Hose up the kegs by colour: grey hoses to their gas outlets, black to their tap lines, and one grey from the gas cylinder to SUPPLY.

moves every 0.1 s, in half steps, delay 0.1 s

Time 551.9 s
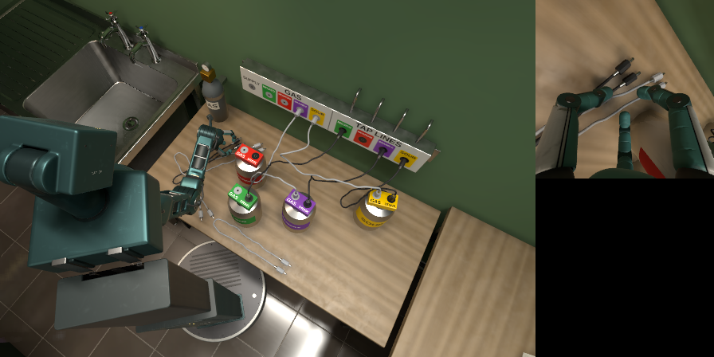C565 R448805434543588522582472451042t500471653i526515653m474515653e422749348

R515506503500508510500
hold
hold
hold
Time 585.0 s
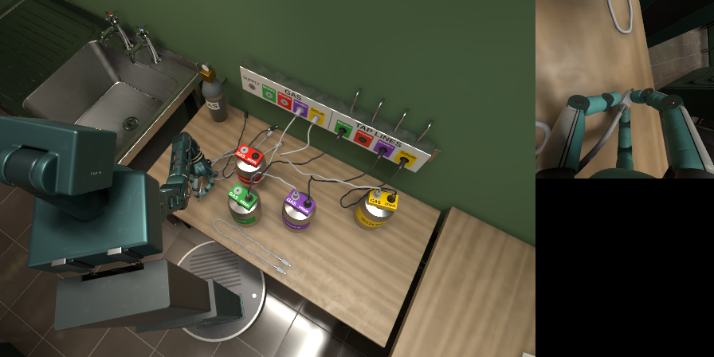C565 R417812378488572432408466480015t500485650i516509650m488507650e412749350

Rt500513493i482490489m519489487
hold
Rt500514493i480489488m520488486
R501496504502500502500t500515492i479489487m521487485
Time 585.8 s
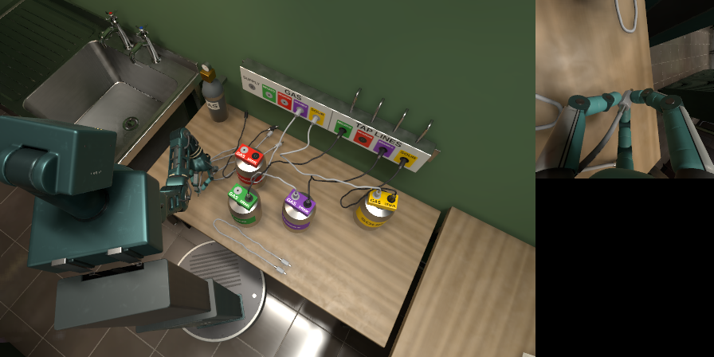C565 R418806384489578439411465472014t500486650i516509650m488507650e412749349

R514414556548476504500t500518489i475487483m525485481
R516406550547478502500t500519489i474486482m526484480
R518402545545480501500i473486481m526484479
R519402543540482498500t500520488i473485480m527483478
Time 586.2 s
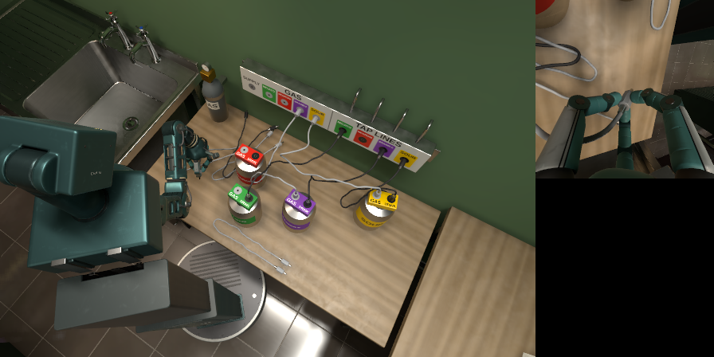C565 R421788396494594467418476448014t500486650i515509650m489507650e412751344

R521404543538486494500t500521487i472485479m528483477
R521404545535490493500t500522486i471484478m528482476
R523404544533494491500i470484478m529482476
R524406546529496492500t500523486i470483477m530481475
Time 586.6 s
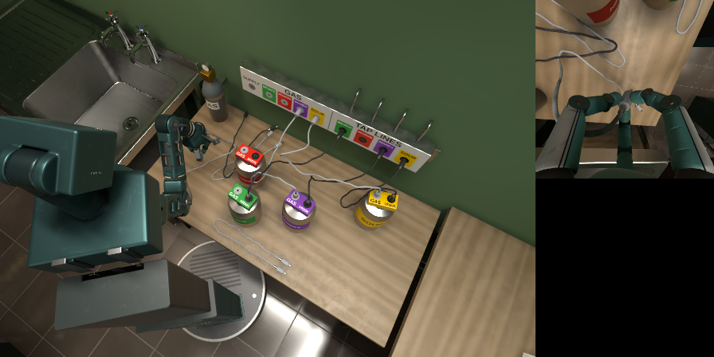C565 R426766407500600496423497436013t500486650i515509650m489506650e413750347

R526408548527498492500t500523485i469483476m530481474
R527410550525500493500t499524485i468483475m531481473
R529410549523502491500t499525484i468482474m532480472
R528410547521504492500t499525483i467482473m532480471
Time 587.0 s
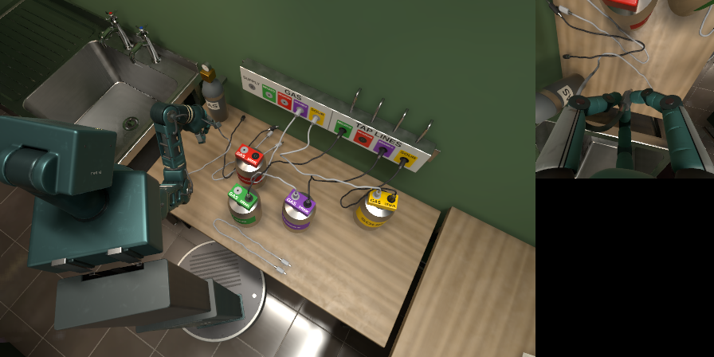C565 R431750416504599512424511436013t500486650i515509650m489506650e414746355

R530406545521506492500t499526483i466481472m533479470
R529404541520506490500t499527482i466481471m533479469
R528404537518506488500i465481470m534479468
R526402536516506489500t499528481i464480469m535478467
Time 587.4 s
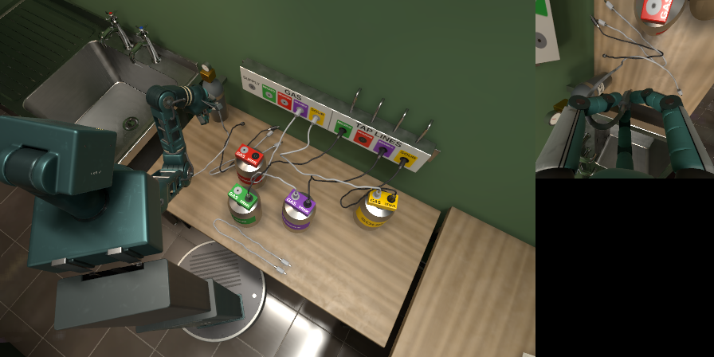C565 R437730426512596526423525442013t500486649i515509650m489506649e416738367

R523400532514508489500t499528480i464480468m535478466
R520402529512510487500t499529480i463480467m536478465
R515412523510510488500t499529479i463479466m536477464
R510426516506510491500t499530478i462479464m537477462
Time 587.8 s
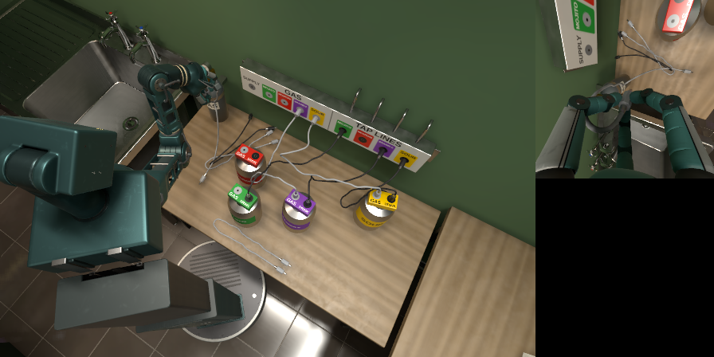C565 R442710432521592533422536449012t500486649i515509650m489506649e416726379

R506440509505508493500i461479463m537477461
R503452504505506495500t499529479i462479465m536477463
R500458502507504496500t499525483i466482471m532479470
R500458502507504496500t499526482i465481470m533479469
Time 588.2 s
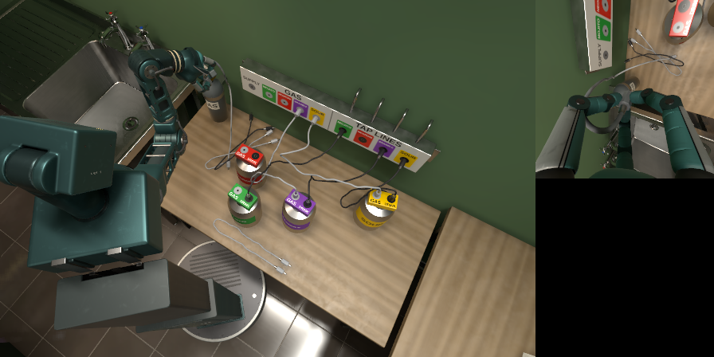C565 R443697434527589536421542455012t500486649i515509650m489506649e414716387

R500458502507504496500t499530479i462479465m536477463
R500458502505506497500t499533475i459477458m539475456
R500464502504506497500t499533474i458477457m540475455
R500470502504504499500t499534473i458477455m540475454
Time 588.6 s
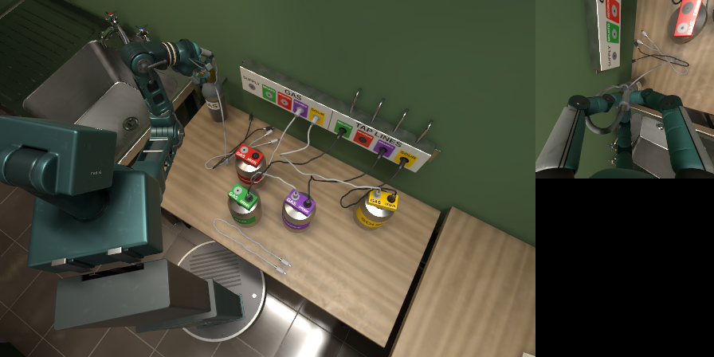C565 R443689435530587538420545460012t500487649i515509650m489506649e413712389

R500478502504502499500t499534473i458477455m540475454
R500486500t499534473m540475453
R500494500i458477455m540475454
Ri458477455m540475454
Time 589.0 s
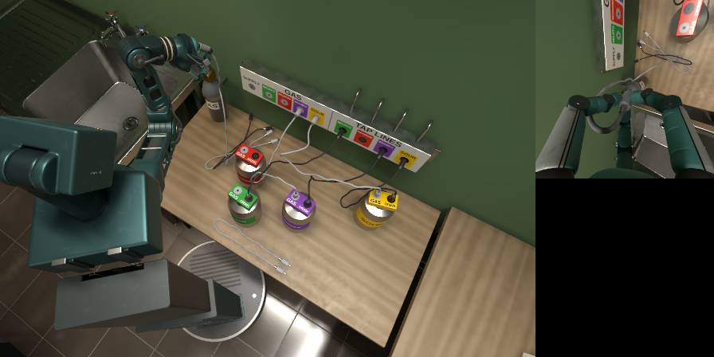C565 R444686435531586540420546462012t500487649i515509650m489506649e412708391

Ri458477455m540475454
Rt499534474i458477455m540475454
Rt499534474i458477455m540475454
Rt499534474i458477455m540475454
